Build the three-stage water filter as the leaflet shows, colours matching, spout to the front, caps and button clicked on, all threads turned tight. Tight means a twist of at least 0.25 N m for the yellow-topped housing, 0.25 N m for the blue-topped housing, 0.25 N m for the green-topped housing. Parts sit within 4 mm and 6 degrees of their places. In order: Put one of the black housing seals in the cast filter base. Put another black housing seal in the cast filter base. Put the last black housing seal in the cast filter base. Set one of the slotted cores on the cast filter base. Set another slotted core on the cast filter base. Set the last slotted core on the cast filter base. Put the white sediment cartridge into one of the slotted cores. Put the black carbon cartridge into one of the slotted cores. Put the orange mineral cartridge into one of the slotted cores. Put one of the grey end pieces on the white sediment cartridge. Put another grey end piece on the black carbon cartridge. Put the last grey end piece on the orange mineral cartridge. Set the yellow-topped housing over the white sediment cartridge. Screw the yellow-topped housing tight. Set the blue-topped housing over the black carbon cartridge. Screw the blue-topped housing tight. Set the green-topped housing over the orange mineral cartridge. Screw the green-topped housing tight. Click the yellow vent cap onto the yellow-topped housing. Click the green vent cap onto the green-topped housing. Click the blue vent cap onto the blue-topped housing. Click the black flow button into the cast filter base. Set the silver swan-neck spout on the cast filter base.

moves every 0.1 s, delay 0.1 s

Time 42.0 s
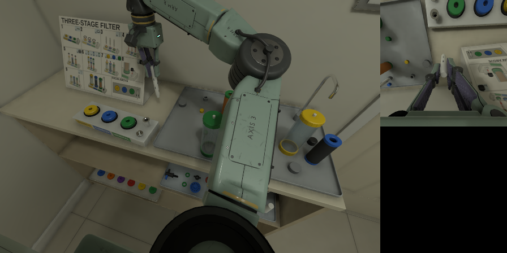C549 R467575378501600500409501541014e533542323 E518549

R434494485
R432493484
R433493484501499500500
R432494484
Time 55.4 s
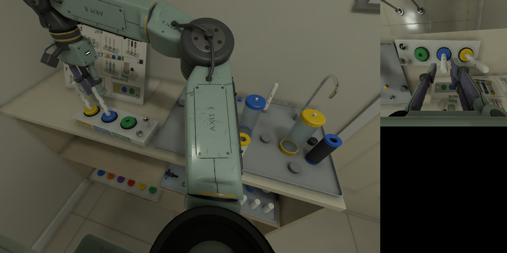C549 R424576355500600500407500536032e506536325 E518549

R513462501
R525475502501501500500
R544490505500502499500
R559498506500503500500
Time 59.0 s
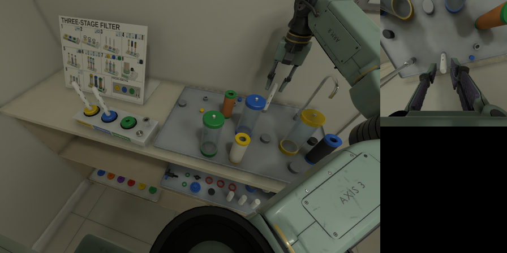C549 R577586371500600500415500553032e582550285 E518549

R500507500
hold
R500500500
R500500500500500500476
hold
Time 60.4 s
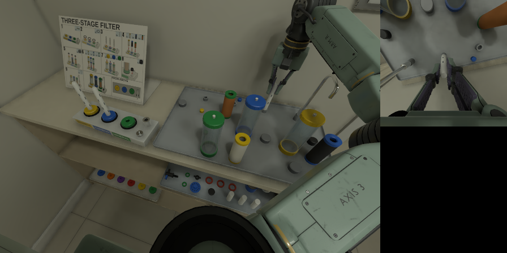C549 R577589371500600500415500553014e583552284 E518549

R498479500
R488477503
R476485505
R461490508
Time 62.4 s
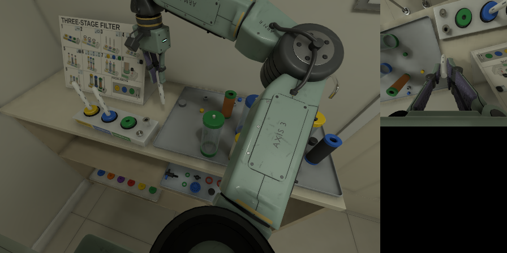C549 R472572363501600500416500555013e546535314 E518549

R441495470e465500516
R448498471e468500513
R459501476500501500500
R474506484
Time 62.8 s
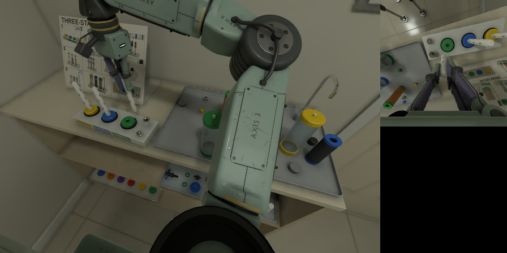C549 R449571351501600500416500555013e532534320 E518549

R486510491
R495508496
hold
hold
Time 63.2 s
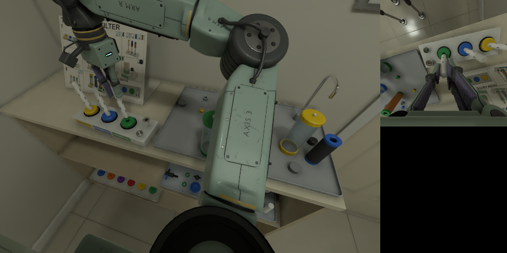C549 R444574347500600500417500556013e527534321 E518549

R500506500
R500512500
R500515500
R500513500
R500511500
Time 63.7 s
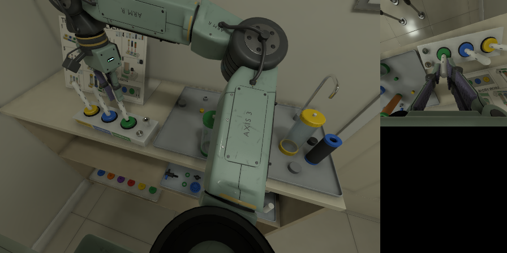C549 R444577347500600500417500556013e528536322 E518549

R500510500
R500506500
R501503500
hold
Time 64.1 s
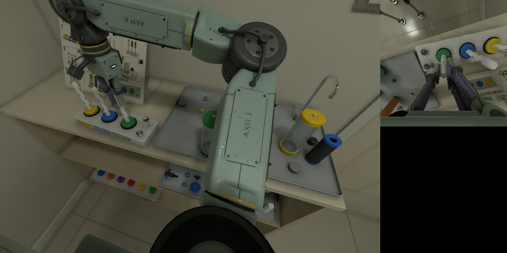C549 R444581347500600500417500555014e529537322 E518549

hold
R500501501
R500500501500500500519
hold
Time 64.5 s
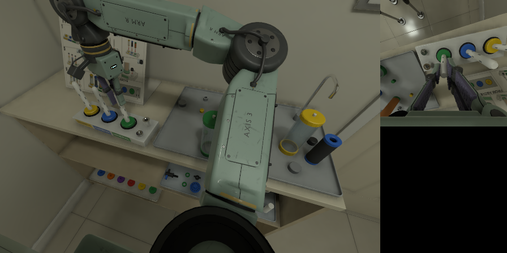C549 R444581347500600500417500555013e529537322 E518549

R500500500500500500500
hold
hold
hold
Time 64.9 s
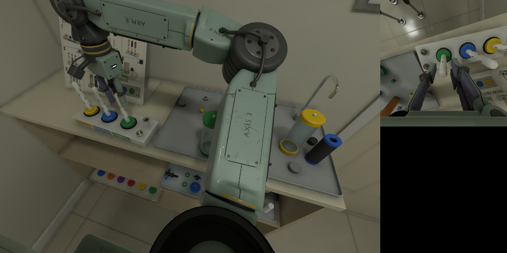C549 R444581347500600500417500555033e529537322 E518549

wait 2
R500486500
R500471500
R501457499
R503454499
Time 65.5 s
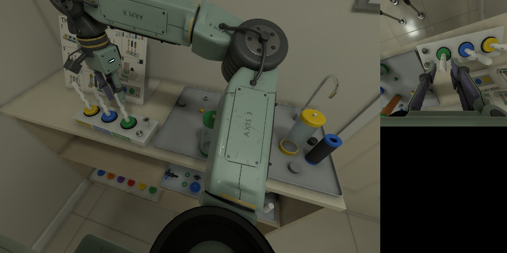C549 R444576347500600500417500556033e528535321 E518549

R511460496500502500500
R521475492500505500524
R539488487500508500500
R554495482500510500500
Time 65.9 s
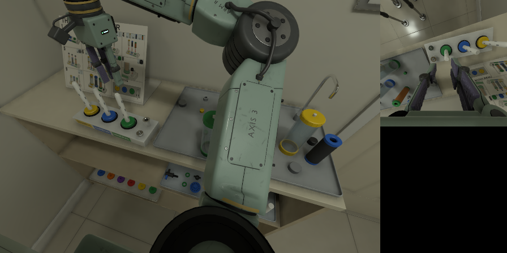C549 R448560346500600500419500558033e529529317 E518549

R562500479499512500500
R566501477499513499500
R566501477499513499500e555505461
R567500476499513499500e554508457
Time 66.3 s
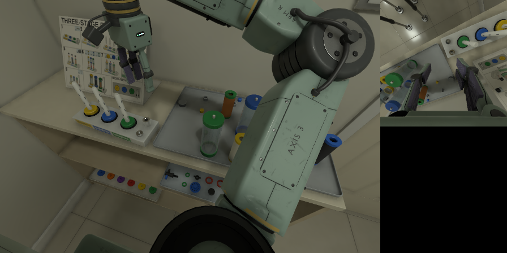C549 R468559339499600501427499569056e551529307 E518549

R568500476499513500500e551512455
R566501477499513500500e545515455
R567501477499513499500e542518452
R568501477499513499500e536511442
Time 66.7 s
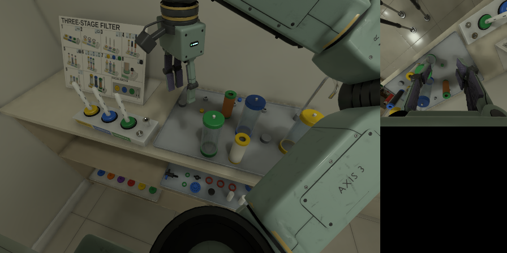C549 R498559328499600501443499582057e572534289 E518549

R565501477499513499500e529505435
R561503478499512499500e521498430
R551511482499510499500e515503443
R538521487499507500500e512511459
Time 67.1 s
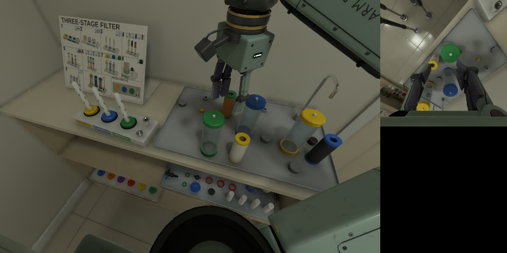C549 R525560319500600501458499591057e585537263 E518549

R523538493499504500500e508511467
R513549496e506511475
R505545498500501499500
R501534499
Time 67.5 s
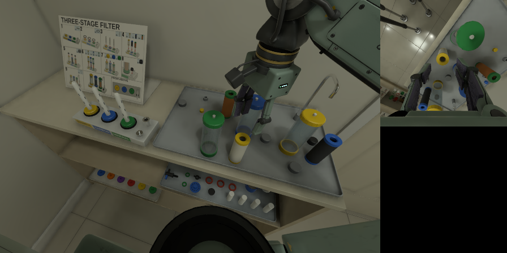C549 R536573316500600500465500594057e589541248 E518549

R500518500
hold
hold
hold
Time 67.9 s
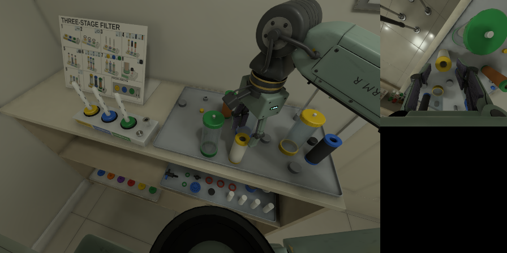C549 R536583315500600500465500594057e591546247 E518549

R500509500
R500518500
R500524499
R499523500
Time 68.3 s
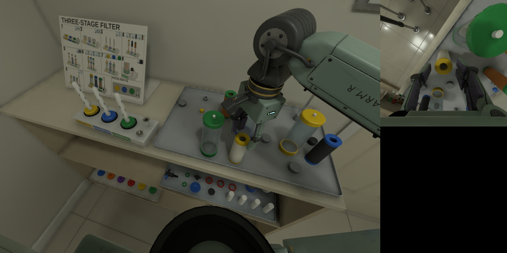C549 R536587315500600500465500594057e591547247 E518549

R499518500
R500513500
R500508500
hold
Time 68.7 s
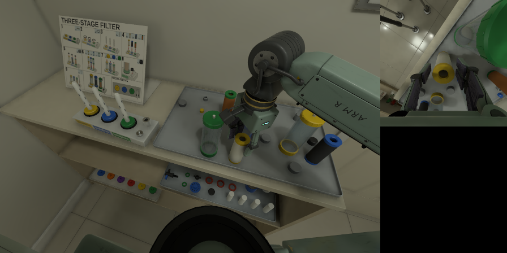C549 R536594315500600500465500594057e592551247 E518549

R500500500
R500499500500500500474
hold
hold
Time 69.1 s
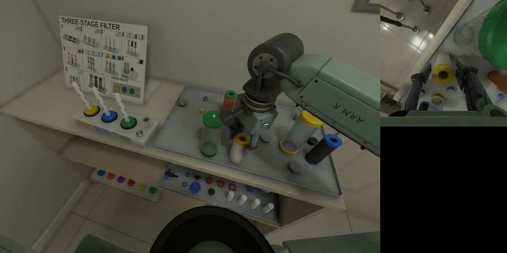C549 R536594315500600500465500594053e593552247 E518549

hold
hold
hold
hold
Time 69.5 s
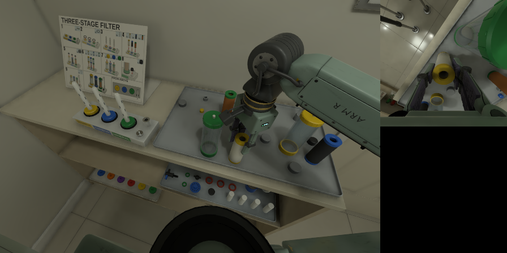C549 R536594315500600500465500594038e593552247 E518549

R500500500500500500492
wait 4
R500487500
R500472500
R497455501
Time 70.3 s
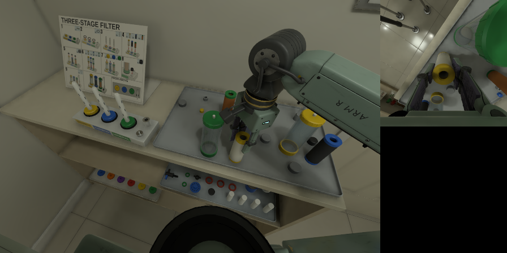C549 R536591315500600500465500594038e592551247 E518549

R495444502e488469507
R491436503e485464510
R489434504e482463513
R484439506e480464517
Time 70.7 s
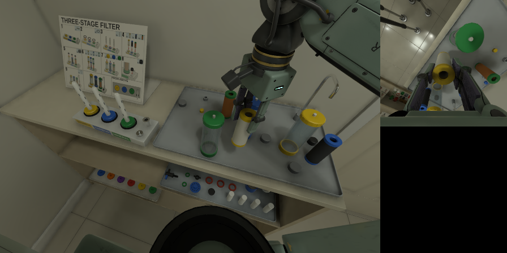C549 R534568316500600500465500594038e588540249 E518549

R478446508e478465519
R468461512e476467523
R457473516e475473532
R447488520e477486548
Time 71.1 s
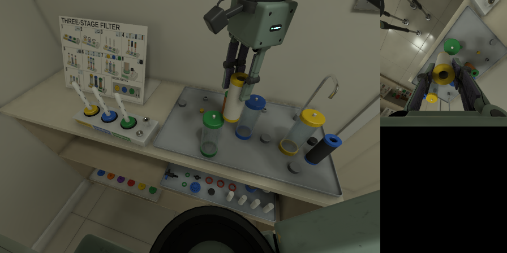C549 R523548320500600500465500594038e579526257 E518549

R440496522e477497560
R437500523e472501565
R436501523e466503563
R437501523e461503559
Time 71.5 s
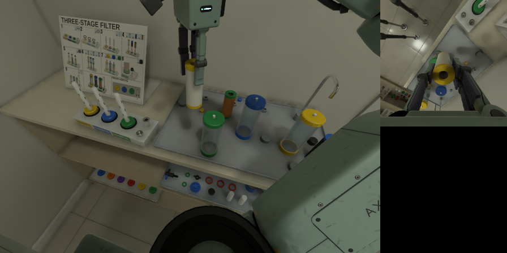C549 R502546327501600499465501594038e568522279 E518549

R437501523e456504554
R437501523e451504549
R436501524e446504544
R437501524e444503537
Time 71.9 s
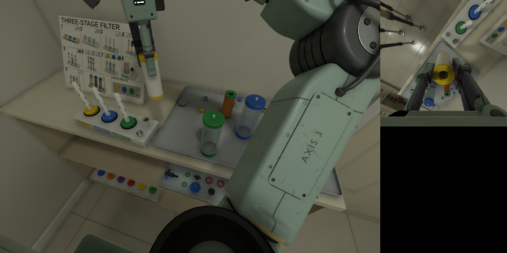C549 R473546338501600499465501594038e550522302 E518549

R437501523e441503531
R437502523e439504526
R437501524e437504520
R436501524502500502500
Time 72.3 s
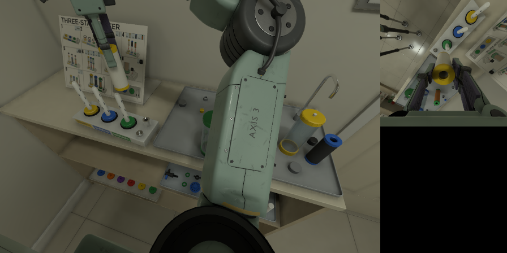C549 R447546347501600499465501594038e526524315 E518549

R435502524
R436502524502500502500
R438502523502500502500
R444503521503500502500
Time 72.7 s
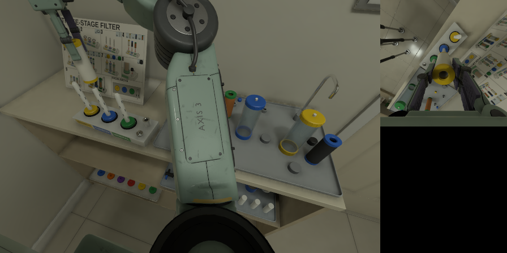C549 R421546356499600499465500594038e497526319 E518549

R455505517
R470510512501500499500
R482513509
R493510506
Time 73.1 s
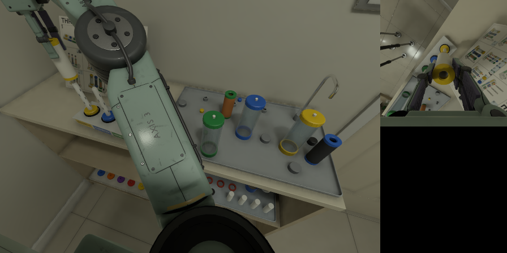C549 R405548361498600501465499594038e471529313 E518549

R499503503
R501500500500500500500
R500500500
hold
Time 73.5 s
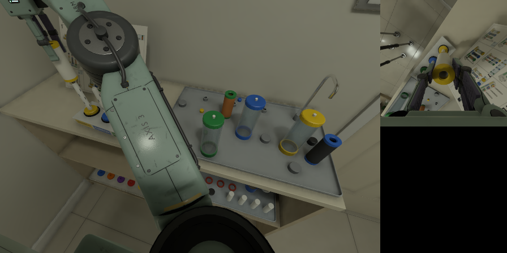C549 R404550362499600501465499594038e468531312 E518549

hold
R500506499499500499500
R501513498
R501519499
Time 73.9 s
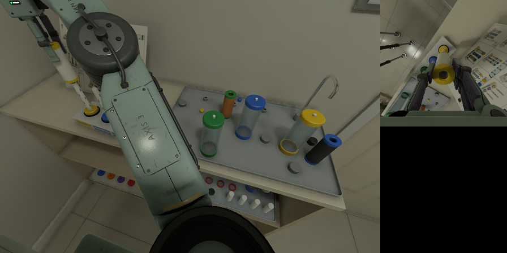C549 R403552362500600500465500594038e467531313 E518549

R501521500
R500528500
R500536501
R500541501
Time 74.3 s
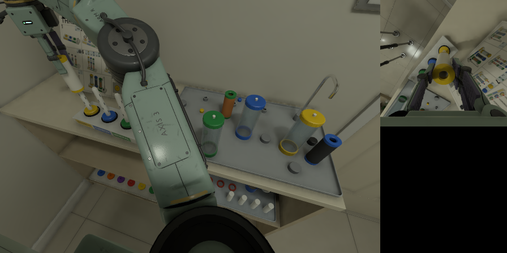C549 R404562362500600500465500594038e475534318 E518549

R500541501
R499537501
R500530501
R500522501e505506505
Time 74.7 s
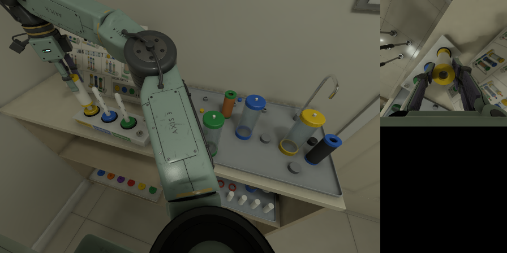C549 R403578363500600500465500594038e481541324 E518549

R500515500
R500509500
hold
hold
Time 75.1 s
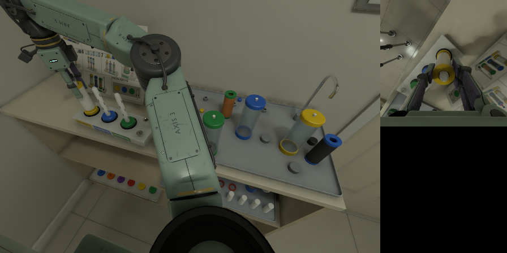C549 R404584363500600500465500594038e483543325 E518549

R500501501500500500514
hold
R500501500
hold
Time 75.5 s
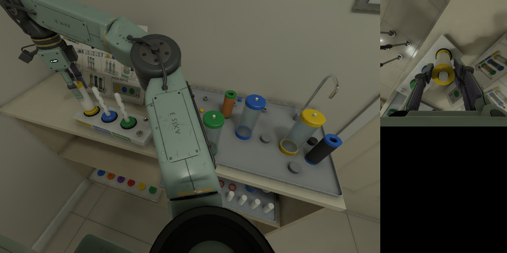C549 R404584363500600500465500594049e483543325 E518549

hold
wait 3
R500487500
R500473500
R502459499
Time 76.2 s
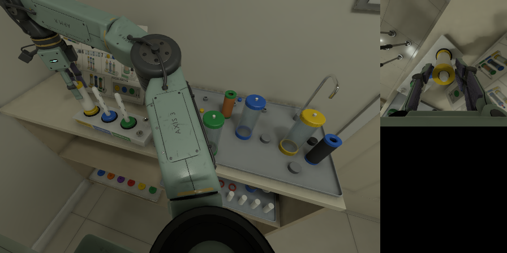C549 R404582363500600500465500594052e483542325 E518549

R507455498500501499500
R518461496500502499500
R530474493500502500504
R547487490500503500500
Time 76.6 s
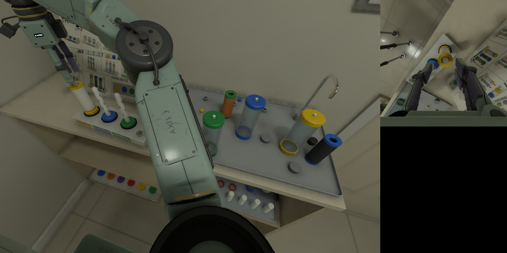C549 R405567362500600500466500594052e481535321 E518549

R559494486500505500500
R565499484499506500500
R566500483499505500500
R567500483499505499500
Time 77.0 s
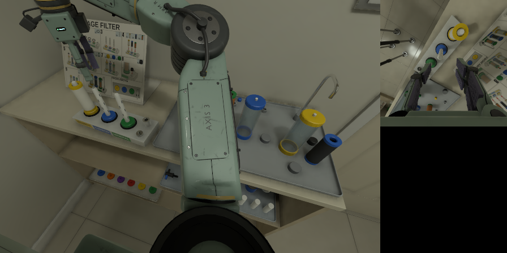C549 R428562357500600501472499596056e507531322 E518549

R566500483499505499500
R567500483499505499500
R568501483499505500500
R567500483498505500500
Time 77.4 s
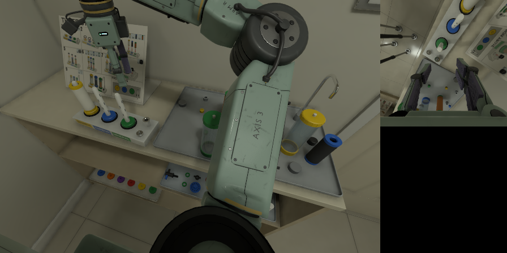C549 R455562350500600501478499598056e534530316 E518549

R567500483498506499500
R567500483499506499500
R567500483499505499500
R567500483499505500500
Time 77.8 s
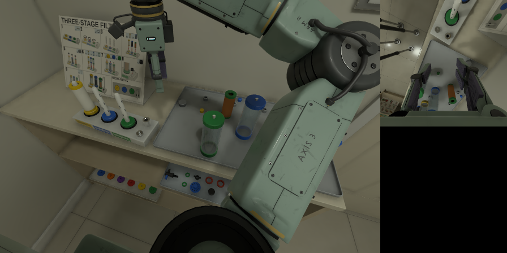C549 R479562344500600501485499599056e557532304 E518549

R566501484499505500500
R567501484499505499500e538509453
R568500484499505499500e533501445
R565500483499505499500e526498443
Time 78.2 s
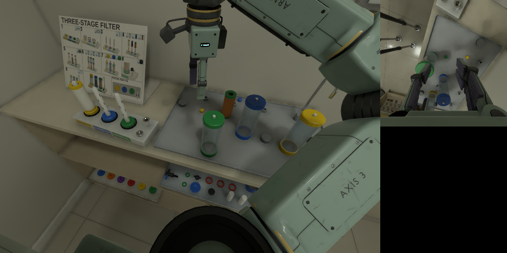C549 R506562337499600501492499600056e576538287 E518549

R565500483499505500500e521499443
R566500484499505500500e516500445
R567500483500505499500e512498445
R565500483500505499500e507498450
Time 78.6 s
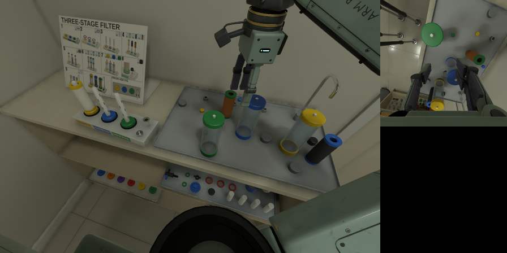C549 R533562331499600500499500600056e585538263 E518549

R567500483500506499500e503496452
R567500484499506499500e502502462
R565500484500505499500e499499467
R566501484500505499500e498499469
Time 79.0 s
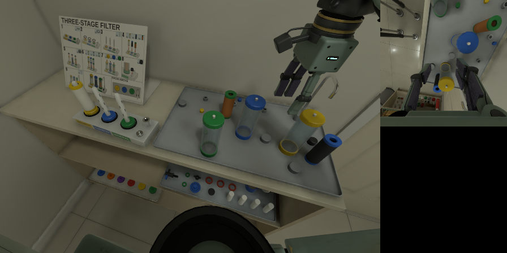C549 R563562323500600500508500600056e587538245 E518549

R565502484501505499500e499501474
R556509486500504499500e502509483
R547519489499503499500e503511487
R532533493499502499500e501507486
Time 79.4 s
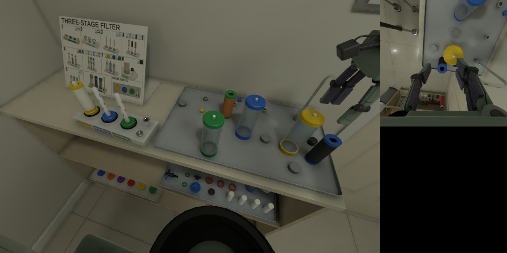C549 R589563317499600501514499599056e588540234 E518549

R521543495500502499500e501508484
R510541498
R505532499
R500518501
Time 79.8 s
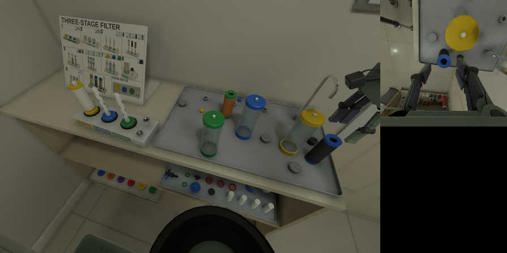C549 R599578314500600500517500599056e588544229 E518549

hold
hold
hold
R500508500
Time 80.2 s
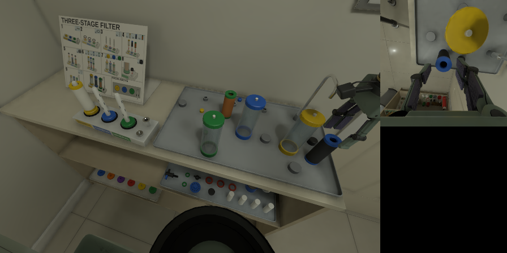C549 R599583314500600500517500599056e589546228 E518549

R500517500
R500523500
R500523500
R500519499
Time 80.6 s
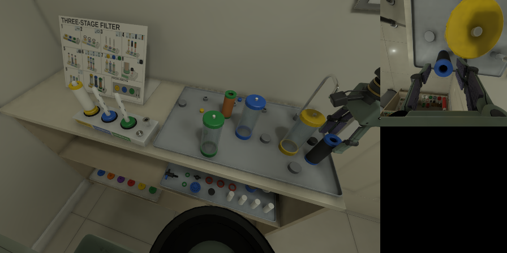C549 R599590315500600500517500599056e590549227 E518549

R500514500
R500508500
hold
hold
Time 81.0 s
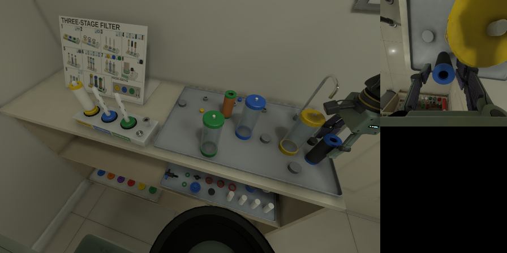C549 R599595314500600500517500599056e591552226 E518549

R500499500500500500474
hold
hold
hold
hold
